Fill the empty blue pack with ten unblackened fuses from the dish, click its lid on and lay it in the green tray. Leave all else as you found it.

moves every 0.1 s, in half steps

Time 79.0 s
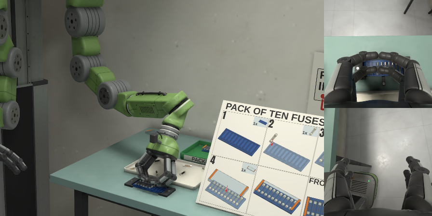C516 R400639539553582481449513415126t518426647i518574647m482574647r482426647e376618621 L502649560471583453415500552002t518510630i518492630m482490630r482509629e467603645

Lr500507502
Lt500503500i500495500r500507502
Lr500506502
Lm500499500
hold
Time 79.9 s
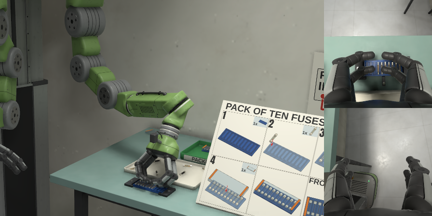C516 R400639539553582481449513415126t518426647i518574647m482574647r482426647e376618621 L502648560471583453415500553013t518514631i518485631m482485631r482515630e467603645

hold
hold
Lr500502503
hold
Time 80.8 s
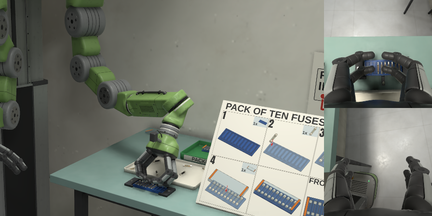C516 R400639539553582481449513415126t518426647i518574647m482574647r482426647e376618621 L502647560471583453415500552014t518515631i518485631m482485631r482517632e467602645

L528470549512490494500t500510500i500490500m500491500r500508499
L541470569519486492500r500505498
Re500498500 L548474579522484491500i500496500e504492518
L552480584522482491500
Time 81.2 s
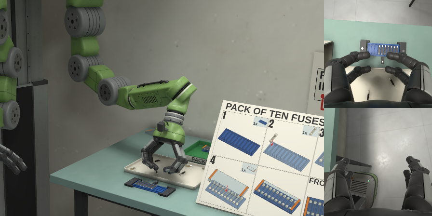C516 R400639539553582481449513415126t518426647i518574647m482574647r482426647e376618621 L510642572479589460410499545033t518525631i518476631m482476631r482524631e467600648

L552488584522482491500
L554496584523482492500
L554504584524482491500
L549512577524482491500
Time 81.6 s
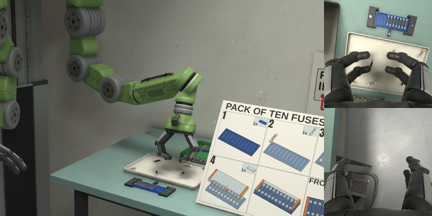C516 R400639539553582481449513415126t518426647i518574647m482574647r482426647e376617621 L521641589489595472405499532033t518525631i518476631m482476631r482524631e468599652

L542518567522484491500
L535518554518488493500
L525516539514490495500
L513508522
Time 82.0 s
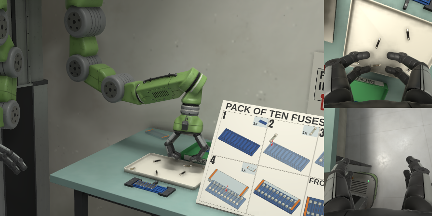C516 R400639539553582481449513415126t518426647i518574647m482574647r482426647e376617621 L528644600495598483403499524033t518525631i518476631m482476631r482524631e470599654

L503502510
L499500502501500498500
hold
hold
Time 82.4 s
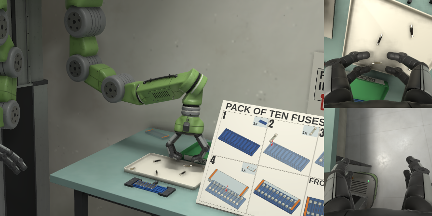C516 R400639539553582481449513415126t518426647i518574647m482574647r482426647e376617621 L530645602496599485403500522033t518525631i518476631m482476631r482524631e470599654

L499498502
hold
hold
L497504500486500502500
L498508499474502505500
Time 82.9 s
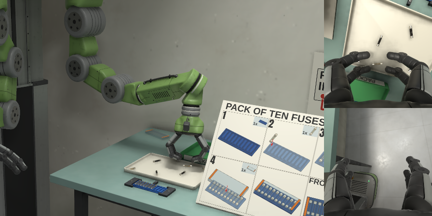C516 R400639539553582481449513415126t518426647i518574647m482574647r482426647e376617621 L530646602495598479403500522033t518525631i518476631m482476631r482524631e469600655

L500512500467502507500
L502510501468502509500
L500516503479500504500
L500518500492500501500
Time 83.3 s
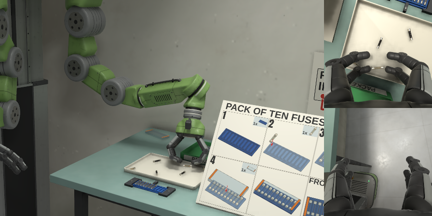C516 R400639539553582481449513415126t518426647i518574647m482574647r482426647e376617621 L530648601491592463403500523033t518525631i518476631m482476631r482524631e468603660

L500516500
L499510502
hold
L497502500m500499500
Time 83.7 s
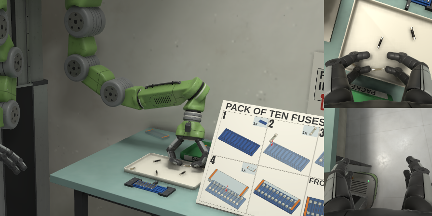C516 R400639539553582481449513415126t518426647i518574647m482574647r482426647e376617621 L530650601491592462403500524033t518525631i518476631m482476631r482524631e468604660

hold
Lt500493500i500505500m500505500r500495500
Lt500494500
Li500505500
Lt500498500i500504500m500505500r500495500
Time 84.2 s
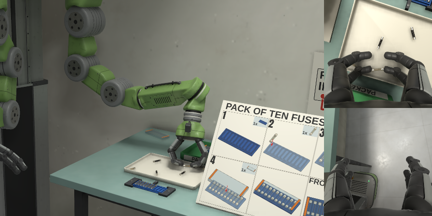C516 R400639539553582481449513415126t518426647i518574647m482574647r482426647e376617621 L530650601491592462403500524024t518520631i518479631m482479630r482521630e468604660

Lt500498500i500503500m500500501r500500501
Lt500498500m500499500r500501500
Lt500501499i500502499m500503499r500497499
Lt500500498i500504497m500506497r500494497
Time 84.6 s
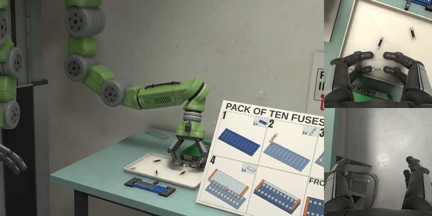C516 R400639539553582481449513415126t518426647i518574647m482574647r482426647e376617621 L530650601491592462403500524019t518518631i518483631m482479630r482520630e468604660

Li500504498m500506498
Lt500498499i500504498m500507498r500493498
Li500503500
hold
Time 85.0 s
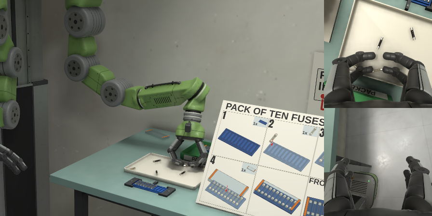C516 R400639539553582481449513415126t518426647i518574647m482574647r482426647e376617621 L530651601491592462403500524013t518517629i518488628m482484629r482516629e468604660

Lt500499500i500502500m500506499r500494498
Lt500500502i500495502m500498502r500502502
L499496502
hold
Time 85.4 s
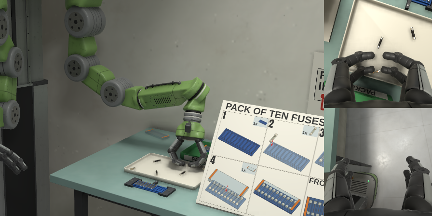C516 R400639539553582481449513415126t518426647i518574647m482574647r482426647e376617621 L530651601491592462403500523016t518517631i518484630m482484630r482515630e468604660

Lr500502501
hold
L499496502
L499490502r500502500
L500482500r500501500
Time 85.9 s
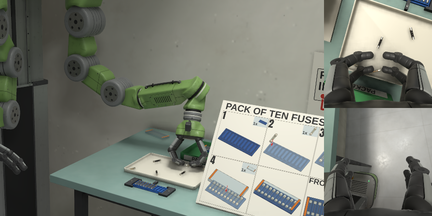C516 R400639539553582481449513415126t518426647i518574647m482574647r482426647e376617621 L530650601491592462403500523018t518517631i518483630m482483631r482517631e468604660

L497478500
L497476500
L499476502
L499480502
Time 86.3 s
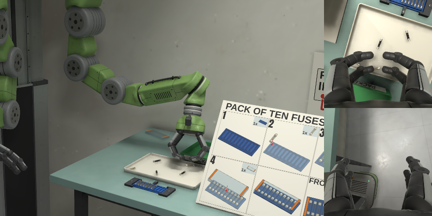C516 R400639539553582481449513415126t518426647i518574647m482574647r482426647e376617621 L530645601491592462403500523018t518517631i518483630m482483631r482517631e468602660

hold
hold
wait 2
Lt500506500i500495500m500494500r500505500
Lt500508500i500492500m500492500r500507500
